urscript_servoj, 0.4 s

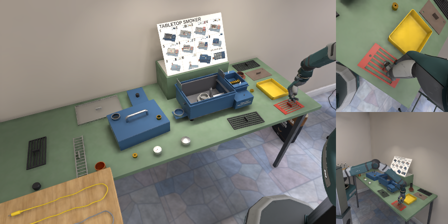R joints 74 64 70 46 -28, 215 -543 49, -42 44 -80, 55 -58 -60, 0, tips 46 63 108, 21 48 121, 5 41 112. Torso joints 650. Base. Camera 464 703 960, 32 -65 -69, -91 -42 -3
servoj([1.2890, 1.1232, 1.2247, 0.7945, -0.4812])
rq_move(255)
set_thumb([0.046, 0.063, 0.108])
set_index([0.021, 0.048, 0.121])
set_middle([0.005, 0.041, 0.112])
set_torso([0.650])
set_base([0.000, 0.000, 0.0000])

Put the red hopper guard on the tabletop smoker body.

servoj([1.2853, 1.1486, 1.2119, 0.7792, -0.4784])
set_thumb([0.046, 0.063, 0.109])
set_base([0.000, 0.000, -0.0002])
